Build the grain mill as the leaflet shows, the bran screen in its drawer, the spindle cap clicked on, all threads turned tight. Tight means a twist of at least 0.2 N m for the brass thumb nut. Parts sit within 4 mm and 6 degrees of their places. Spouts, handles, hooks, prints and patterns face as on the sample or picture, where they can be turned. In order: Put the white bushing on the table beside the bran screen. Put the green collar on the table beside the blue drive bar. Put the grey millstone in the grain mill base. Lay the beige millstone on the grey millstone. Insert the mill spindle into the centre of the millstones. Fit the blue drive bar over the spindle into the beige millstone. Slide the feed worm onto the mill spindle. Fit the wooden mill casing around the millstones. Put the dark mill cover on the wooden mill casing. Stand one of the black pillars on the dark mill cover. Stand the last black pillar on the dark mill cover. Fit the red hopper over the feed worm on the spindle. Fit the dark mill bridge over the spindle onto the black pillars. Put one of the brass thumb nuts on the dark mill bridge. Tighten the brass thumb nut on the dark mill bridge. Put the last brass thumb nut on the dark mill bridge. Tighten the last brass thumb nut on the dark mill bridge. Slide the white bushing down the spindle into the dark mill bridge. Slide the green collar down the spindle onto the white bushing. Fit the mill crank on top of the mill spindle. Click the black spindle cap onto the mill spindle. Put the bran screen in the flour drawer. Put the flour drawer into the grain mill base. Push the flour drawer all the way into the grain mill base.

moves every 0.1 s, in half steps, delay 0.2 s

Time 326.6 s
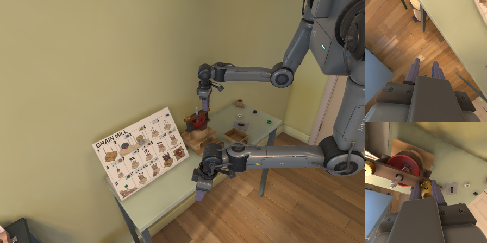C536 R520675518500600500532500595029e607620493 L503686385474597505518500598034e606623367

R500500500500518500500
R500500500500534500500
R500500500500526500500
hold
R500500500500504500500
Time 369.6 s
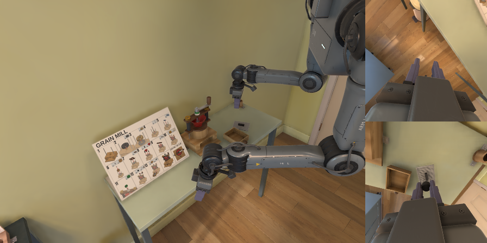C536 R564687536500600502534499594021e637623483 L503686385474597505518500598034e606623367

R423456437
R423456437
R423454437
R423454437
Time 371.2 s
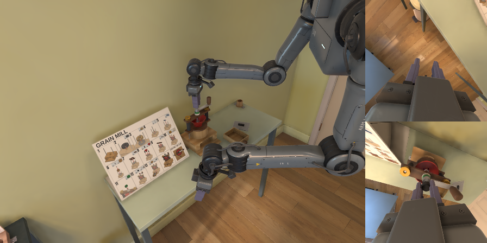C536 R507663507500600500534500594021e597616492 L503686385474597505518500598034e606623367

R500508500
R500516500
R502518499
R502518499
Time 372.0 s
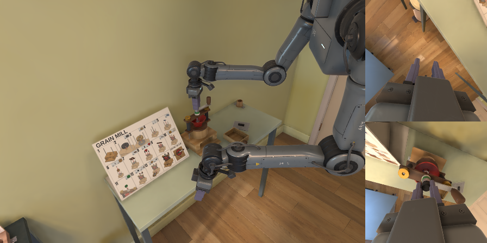C536 R507666507499600500534500594021e597616492 L503686385474597505518500598034e606623367

hold
R504510498
R502504499
R500500500
R500496500
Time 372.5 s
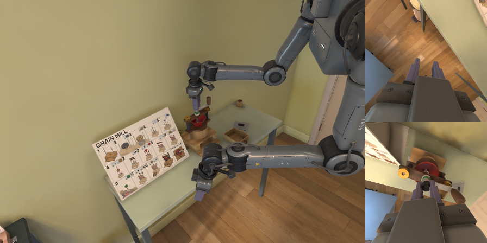C536 R507666507500600500534500594021e597616492 L503686385474597505518500598034e606623367

R499494498
hold
hold
hold
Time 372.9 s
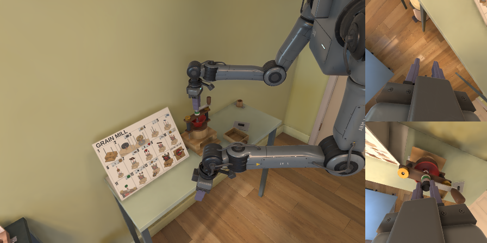C536 R508665507500600501534500594021e597616492 L503686385475597505518500598034e606623367

R498500501
R498504501
hold
R499500498
hold
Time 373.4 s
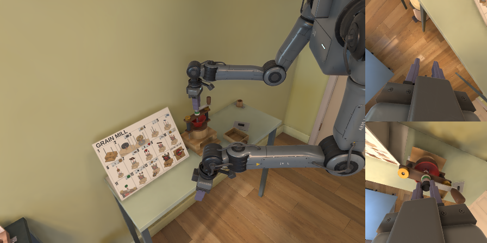C536 R507666507500600500534500594021e597616492 L503686385474597505518500598034e606623367

hold
R500500500498500501515
hold
hold
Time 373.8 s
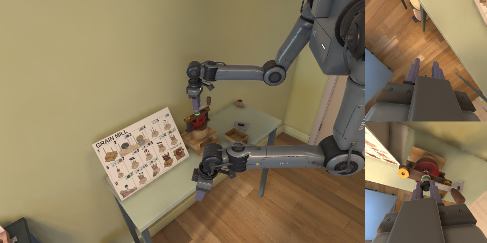C536 R507666507500600500534499594021e597616492 L503686385474597505518500598034e606623367

hold
hold
hold
hold
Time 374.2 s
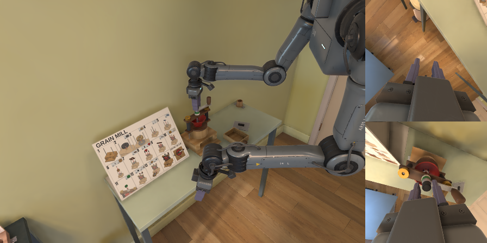C536 R507666507500600500534500594036e597616492 L503686385474597505518500598034e606623367

hold
R515494494
R532488487
R551492482
R564500479500502500494
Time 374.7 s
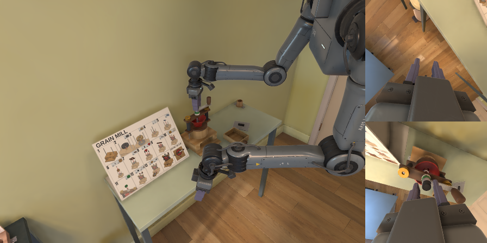C536 R510665506500600500534500594036e600617491 L503686385474597505518500598034e606623367

R577520483
R587540492502502499500
R586554513
R582560531
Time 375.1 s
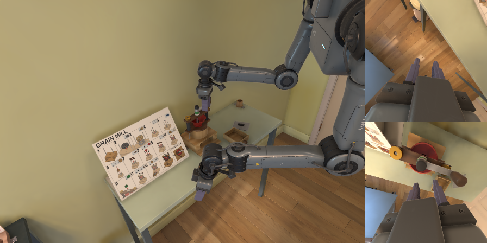C536 R525667502499600500535500594036e617622488 L503686385475597505518500598034e606623367

R578560540
R577562543500502500500
R575564546
R571564548
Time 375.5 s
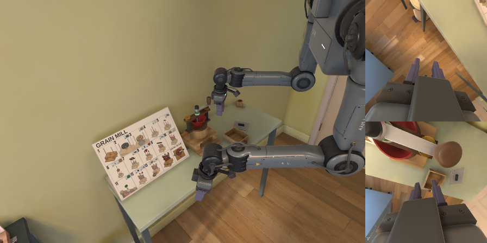C536 R543680509500600501536500593030e633623486 L503686385475597505518500598034e606623367

R569562552
R566562555
R563564559
R561564558500500500500
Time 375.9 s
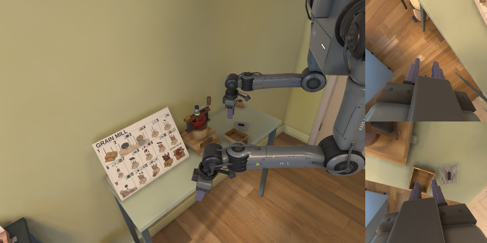C536 R559694520500600500537500593030e641622483 L503686385475597505518500598034e606623367

R559560555
R552554550
R534546534
R515534515500500500500
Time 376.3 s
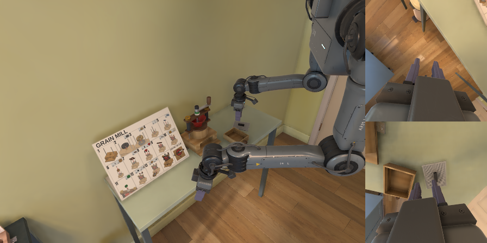C536 R572708532500600500536500593030e642622484 L503686385474597505518500598034e606623367

R505518504
hold
hold
hold
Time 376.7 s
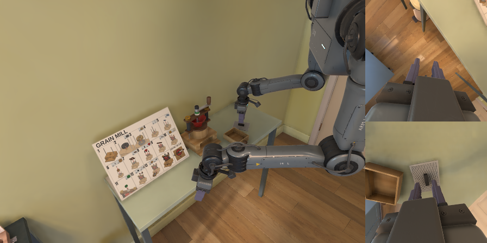C536 R576715536500600500536500593030e641622486 L503686385474597505518500598034e606623367

R497510499
R498522501
R498528501
R500532500
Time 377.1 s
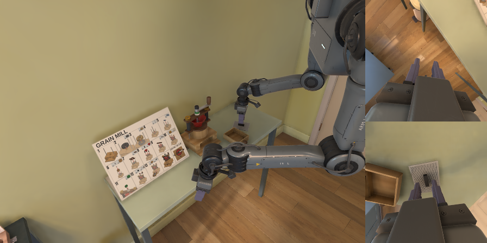C536 R576717536500600500537500593030e640623487 L503686385474597505518500598034e606623367

R502530499
R500522500
R498512501
hold
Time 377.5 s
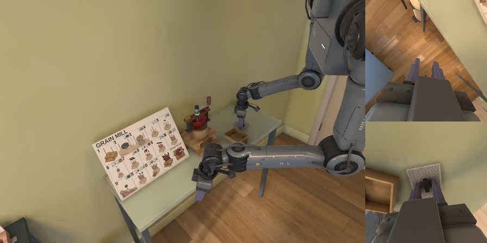C536 R576723536500600500537500593030e638623489 L503686385474597505518500598034e606623367

hold
R502498499500500500470
hold
hold
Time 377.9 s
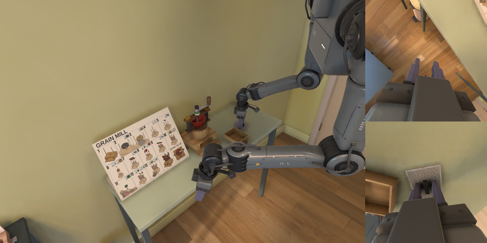C536 R575723536500600500537500593030e638623489 L503686385474597505518500598034e606623367

hold
hold
hold
hold
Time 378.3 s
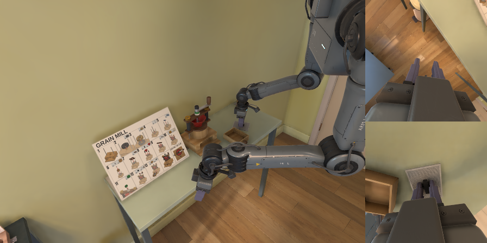C536 R576723536500600500537500593011e638623489 L503686385474597505518500598034e606623367

hold
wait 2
R500486500
R499470498
R497454495500502500500
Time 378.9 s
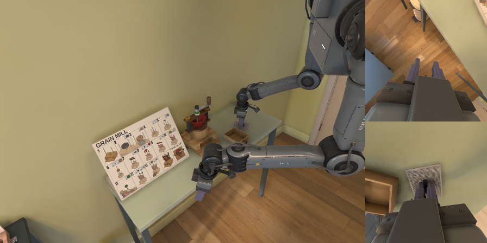C536 R576722536500600500537500593010e639623489 L503686385474597505518500598034e606623367

R494442489500506500500
R490436478500516500500
R484436466500526500500
R477452449499530498500
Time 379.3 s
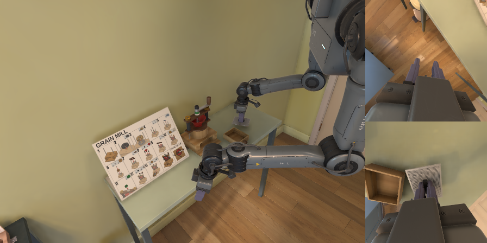C536 R574710533500600500542500591010e642622483 L503686385475597505518500598034e606623367

R470472436499532498500
R467498427500534500500
R465516421500534500500
R467520427500530500500
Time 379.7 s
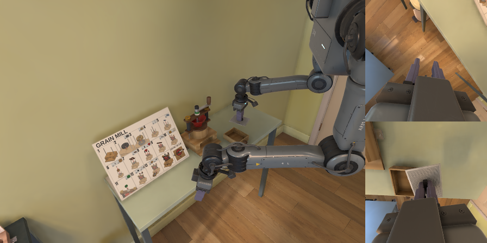C536 R568703520500600500563500577010e644622478 L503686385474597505518500598034e606623367

R471518438500524500500
R481518460498516501500
R490518481498508501500
hold
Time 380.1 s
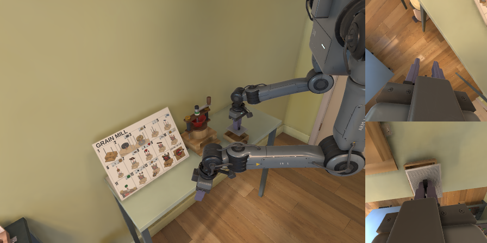C536 R562708506500600500577500564010e642622477 L503686385474597505518500598034e606623367

R500502500
R500500500
hold
R500502500
R500510500
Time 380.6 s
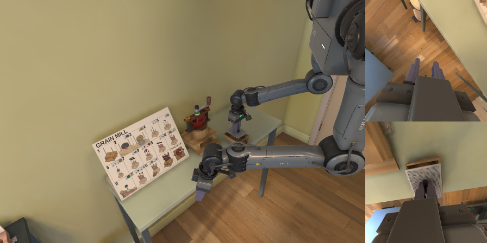C536 R562709506500600500577500563010e641622477 L503686385474597505518500598034e606623367

R500518500
R500522500
R500520500503500501500
R500512500
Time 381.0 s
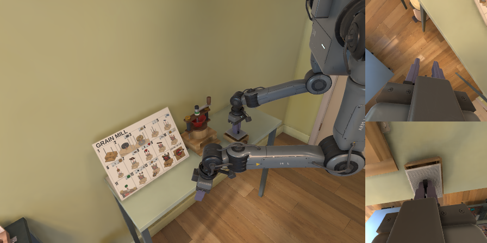C536 R562713506500600500577500564010e639622477 L503686385474597505518500598034e606623367

R501504502500500500500
hold
hold
hold
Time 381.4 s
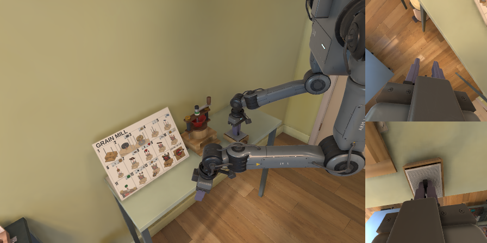C536 R562714506500600500577500564010e639622477 L503686385474597505518500598034e606623367

hold
R500502500
R500508500
R500510500
R500510500
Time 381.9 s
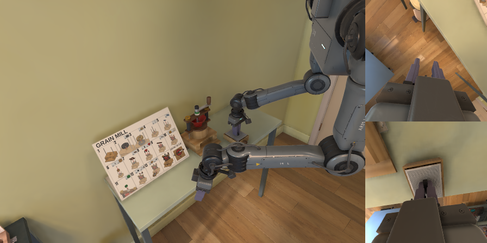C536 R562715506500600500577500564010e639622477 L503686385474597505518500598034e606623367

R499510498
R499510498
R500510500
R500510500
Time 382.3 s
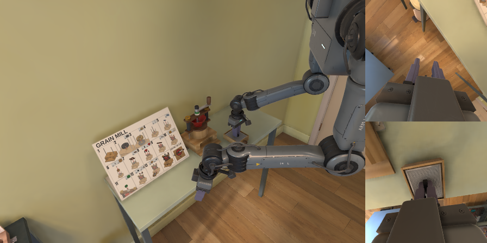C536 R562718506500600500577500563010e638622477 L503686385474597505518500598034e606623367

hold
hold
hold
R500500500500500500515
hold
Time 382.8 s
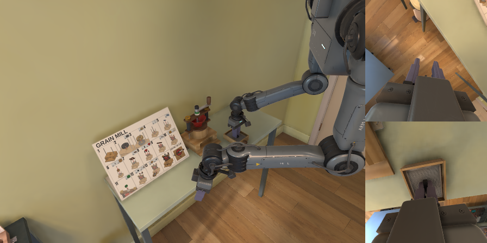C536 R562719506500600500577500563010e637622477 L503686385474597505518500598034e606623367

R500500500
hold
hold
hold
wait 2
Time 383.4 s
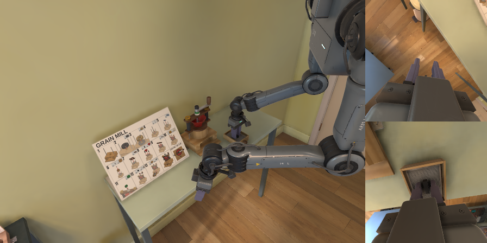C536 R562719506500600500577500563025e637622477 L503686385474597505518500598034e606623367

R500484500
R500468500
R503464496
R502470492500496500500
R502482492500488500500
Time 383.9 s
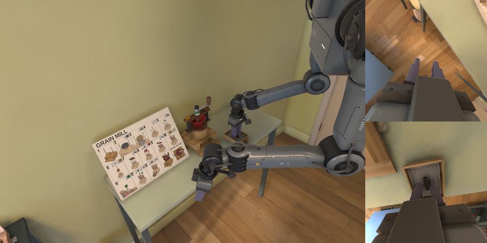C536 R562713505500600500577500564025e640622477 L503686385474597505518500598034e606623367

R502492495500478500500
R501496497500470500500
R503498494499466498500
R503498489499464498500
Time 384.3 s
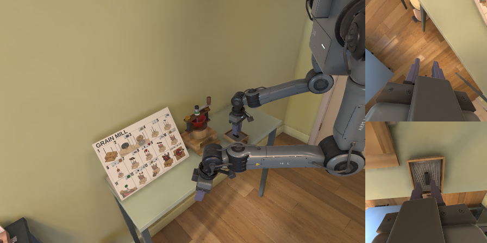C536 R562711504500600500566500575025e643622478 L503686385474597505518500598034e606623367

R502498490500462500500
R502498490500462500500
R502498487500464500500
R502500487500464500500
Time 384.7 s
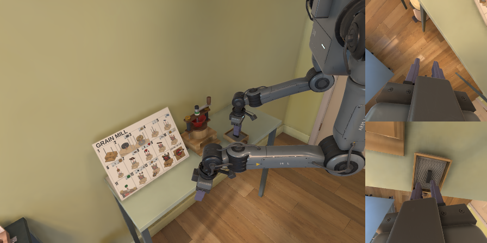C536 R563710502500600500542500591025e645622482 L503686385474597505518500598034e606623367

R502500487498462501500
R503500489498464501500
R503500489500464500500
R504502486500464500500
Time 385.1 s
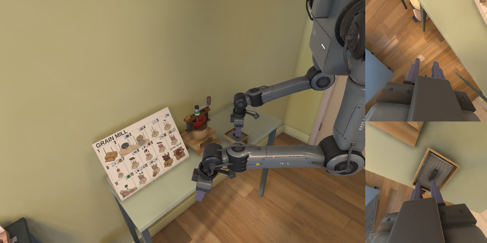C536 R563710499500600500515500599025e647622485 L503686385474597505518500598034e606623367

R502500487500464500500
R503500489500462500500
R503500489500462500500
R503500489500464500500
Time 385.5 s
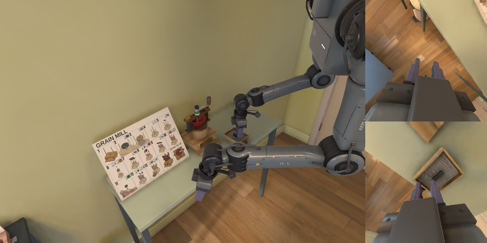C536 R564710496500600500486500599025e648621489 L503686385474597505518500598034e606623367

R502500487500464500500
R502500487500464500500
R502500487500464500500
R503500489500466500500
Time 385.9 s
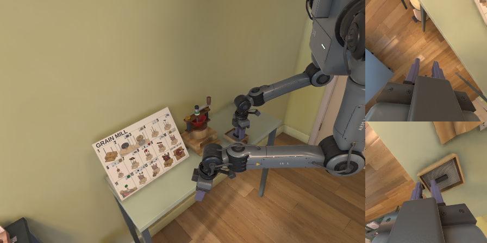C536 R565710493500600501459499591025e648621493 L503686385474597505518500598034e606623367

R502500490498468501500
R501500493500476500500
R502500495500486500500
hold
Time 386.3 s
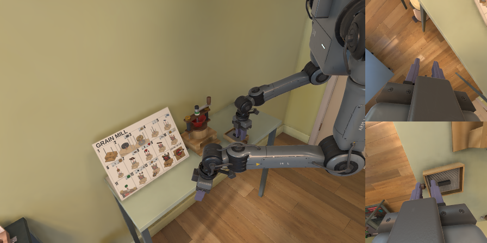C536 R565710491500600501439499579025e648621497 L503686385474597505518500598034e606623367

R500500500499498498500
hold
hold
R500510500
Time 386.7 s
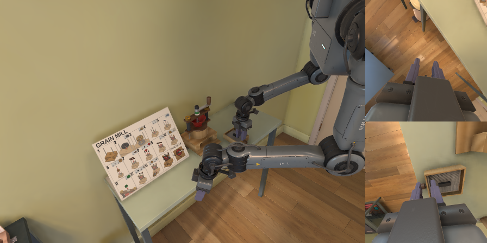C536 R565710491500600500436500577025e648621497 L503686385474597505518500598034e606623367

R500520500
R500528500
R500532500
R500528500
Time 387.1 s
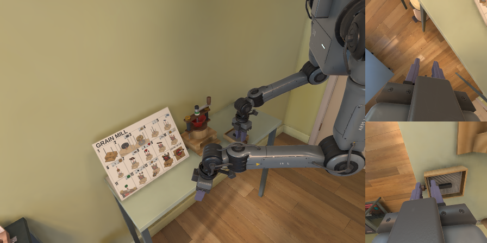C536 R565714491500600500437500577025e646621497 L503686385474597505518500598034e606623367

R498522501
R500512500
hold
R500500500
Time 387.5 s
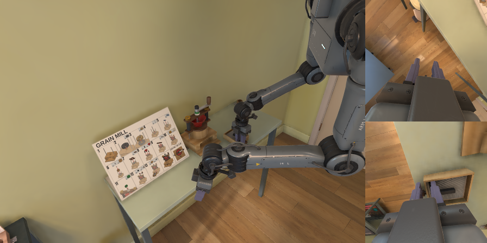C536 R565719491500600500437500577025e644621498 L503686385474597505518500598034e606623367

R501500502500500500475
hold
R500500500
hold
hold
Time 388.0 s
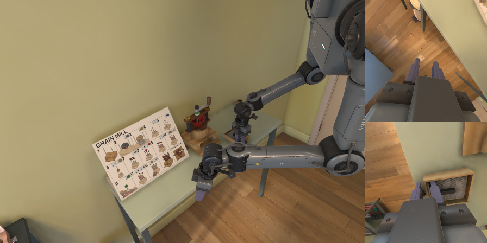C536 R565719491500600500437500577025e644621498 L503686385474597505518500598034e606623367

hold
hold
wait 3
R500482500
R499464498
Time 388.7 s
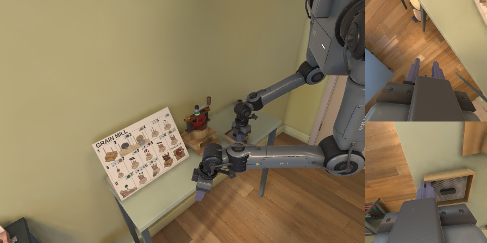C536 R565719491500600500437500577003e644621498 L503686385474597505518500598034e606623367

R490452490
R474444477
R451452458
R430466442
